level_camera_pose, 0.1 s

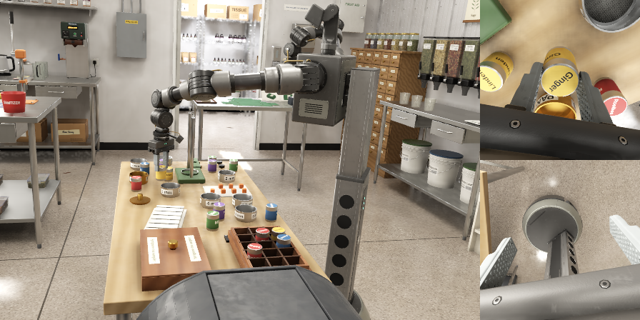R 274 242 2344, 0 100 0, 79 0 62, 110. L -301 536 1774, 0 100 0, -53 0 -85, 40. Base. Camera 625, 2 26 96, 100 -6 0
R568561836500600500579500562110 L425634693500600500447500415040 B500500500

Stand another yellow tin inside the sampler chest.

R569561836 L428623689500600500447500415033
